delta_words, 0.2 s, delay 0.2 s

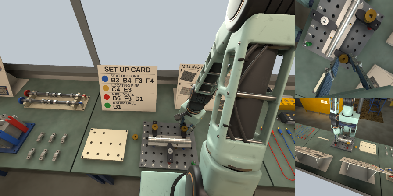R 202 681 351, 0 100 1, -67 -1 75, 40. Base. Camera 786, 0 77 63, 100 0 0

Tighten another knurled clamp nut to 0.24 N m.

R right 0 tipaway 0 close 20 B500500500
